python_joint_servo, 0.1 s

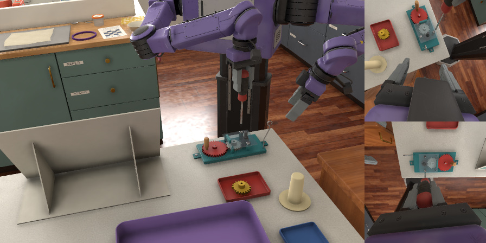R joints 76 -6 106 96 -51 -138 -78, 339 132 215, 1 0 -100, 74 -67 1, 30. L joints 103 104 71 134 -48 -84 -33, 346 290 167, 6 -49 -87, -99 -12 1, 80. Torso joints 771. Base. Camera 1338 429 730, -76 -39 -52, -43 90 -6
right.servo_j([1.333, -0.100, 1.844, 1.670, -0.883, -2.413, -1.359])
right.gripper.move(0.030)
left.servo_j([1.799, 1.817, 1.237, 2.332, -0.837, -1.463, -0.579])
left.gripper.move(0.080)
torso.move(0.771)
base.move(0.000, 0.000, 0.000)

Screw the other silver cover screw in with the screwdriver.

right.servo_j([1.331, -0.102, 1.839, 1.671, -0.890, -2.413, -1.357])
right.gripper.move(0.020)
